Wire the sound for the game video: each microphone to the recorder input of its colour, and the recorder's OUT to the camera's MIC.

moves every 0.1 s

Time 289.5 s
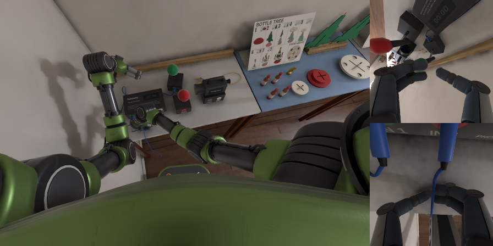C568 R431727329498600505593500538003t500489629i512509631m488509631e514645282 L437658381556577531432523569014t500517629i512485631m488486631e433651277

Rt500504500i500495500m500495500
Rt500504501i500496500m500495500
R501497500t500501500i500499500m500499500
R501495500t500503499i500498499m500498499
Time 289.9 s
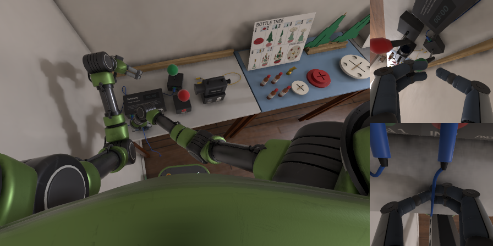C568 R431726330498600505593500538000t500493630i512505631m488505631e514645282 L437658381556577531432523569014t500517629i512485631m488486631e433651277

R501491499t500504497i500496498m500497498
R501488499
R501485499
R501483499t500501500i500499500m500499500
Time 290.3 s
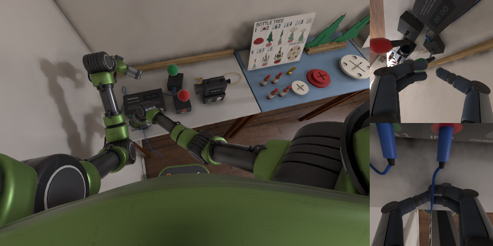C568 R431723330498600505593500538000t500495628i512503630m488504630e514645282 L437658381556577531432523569014t500517629i512485631m488486631e433651277

R501485499t500502499i500498499m500498499
R501489499
hold
hold
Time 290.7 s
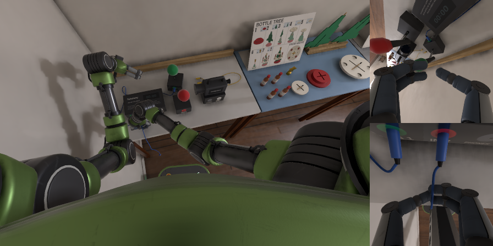C568 R431720330498600505593500538000t500495628i512503630m488504630e515646281 L437658381556577531432523569014t500517629i512485631m488486631e433651277

R501499499
hold
hold
hold
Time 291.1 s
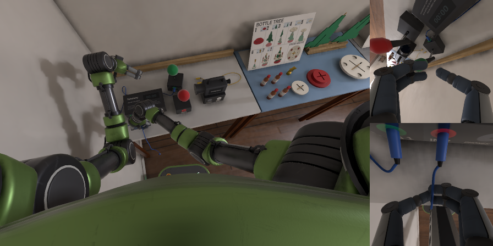C568 R431720329498600505593500538000t500495628i512503630m488504630e515646281 L437658381556577531432523569014t500517629i512485631m488486631e433651277

hold
hold
hold
hold
